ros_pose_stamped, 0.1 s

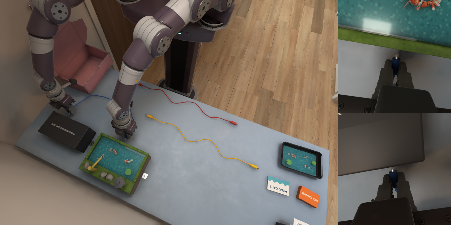R 564 -314 45, 8 0 -100, 0 -100 0, 12. L 560 8 46, 11 0 -99, 0 -100 0, 12. Base. Camera 712 283 827, -38 -17 -91, -40 91 0
right_pose: {position: {x: 0.5639, y: -0.3144, z: 0.0447}, orientation: {x: 0.999, y: 0.002, z: 0.039, w: 0.001}}
right_gripper: {position: 0.0123}
left_pose: {position: {x: 0.5597, y: 0.0078, z: 0.0459}, orientation: {x: 0.999, y: 0.001, z: 0.054, w: 0.001}}
left_gripper: {position: 0.0123}
base: {forward: 0.0000, left: 0.0000, turn_left: 0.000}

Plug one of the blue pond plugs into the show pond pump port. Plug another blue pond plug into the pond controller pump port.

right_pose: {position: {x: 0.5645, y: -0.3128, z: 0.0452}, orientation: {x: 0.999, y: 0.002, z: 0.039, w: 0.001}}
right_gripper: {position: 0.0000}
left_pose: {position: {x: 0.5603, y: 0.0093, z: 0.0458}, orientation: {x: 0.999, y: 0.001, z: 0.054, w: 0.001}}
left_gripper: {position: 0.0000}
base: {forward: 0.0002, left: -0.0001, turn_left: 0.000}
